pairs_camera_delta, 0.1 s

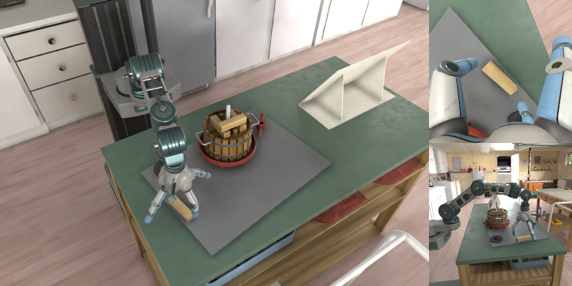R -111 179 1082, 1 70 71, -69 -51 51, 124, tips 0 -73 158, 122 0 140, 0 71 158, -122 0 139. Base. Camera 1832, -1 -70 -71

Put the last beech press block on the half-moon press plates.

position x=+0 y=+7 z=+6 rotation rx=+0.1 ry=+0.2 rz=+0.4 grip=+1 thumb thumb_x=+0 thumb_y=-1 thumb_z=+0 index index_x=-1 index_y=+0 index_z=+0 middle middle_x=+0 middle_y=+0 middle_z=+0 ring ring_x=+0 ring_y=+0 ring_z=+0
